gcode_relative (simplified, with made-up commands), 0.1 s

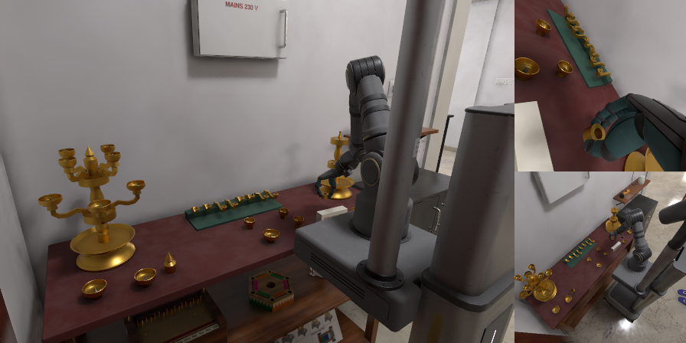R 404 -154 79, 0 0 -100, 92 39 0, 20, tips 13 23 104, 20 55 105, 6 56 105. Base. Camera -350 631 523, 80 -51 -32, -53 -85 1

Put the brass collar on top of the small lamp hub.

G91 G1 X2.0 Y-3.4 Z4.5 A0.0 B0.0 C-0.5 S5.4
